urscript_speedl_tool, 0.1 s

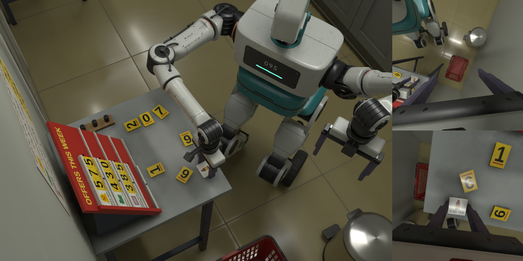R 67 1452 673, 0 100 0, -53 0 85, 54. L 426 1153 554, 0 100 0, 83 0 -56, 128. Camera 1464, 2 87 49, 100 -2 0

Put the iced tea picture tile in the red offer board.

speedl(in_tool([0.000, 0.000, 0.000, 0.00, 0.00, 0.00]), a=5) # right
rq_move(168) # right
speedl(in_tool([0.000, 0.000, 0.000, 0.00, 0.00, 0.00]), a=5) # left
rq_move(0) # left
